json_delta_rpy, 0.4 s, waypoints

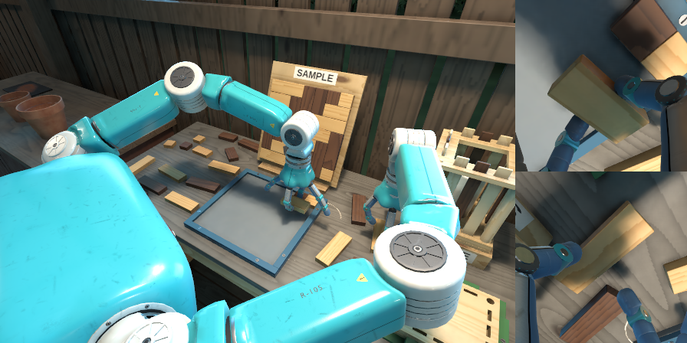R 596 -232 61, 0 0 -100, -50 86 0, 43, tips 0 -28 123, 96 0 108, 0 28 123, -96 0 108. L 486 -38 54, 0 0 -100, 94 34 0, 32, tips 0 23 123, 88 0 115, 0 -23 123, -88 0 115. Base. Camera 84 -448 588, 45 65 -60, 81 -59 -4

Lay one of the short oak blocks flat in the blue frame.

{"right": {"position": {"x": -0.8, "y": 0.0, "z": -0.2}, "thumb": {"thumb_x": 0.0, "thumb_y": -0.2, "thumb_z": -0.7}, "index": {"index_x": -0.4, "index_y": 0.0, "index_z": -0.1}, "middle": {"middle_x": 0.0, "middle_y": 0.2, "middle_z": -0.2}, "ring": {"ring_x": 0.5, "ring_y": 0.0, "ring_z": 0.3}}, "left": {"position": {"x": 1.6, "y": -1.2, "z": -18.0}, "rotation": {"roll": -0.1, "pitch": -0.1, "yaw": -0.1}, "grip": 0.14, "thumb": {"thumb_x": 0.0, "thumb_y": -3.6, "thumb_z": -0.7}, "index": {"index_x": -0.1, "index_y": 0.0, "index_z": 0.1}, "middle": {"middle_x": 0.0, "middle_y": 5.7, "middle_z": -1.8}, "ring": {"ring_x": 0.1, "ring_y": 0.0, "ring_z": 0.1}}, "base": {"forward": -1.0, "left": 0.0, "turn_left": 0.0}}
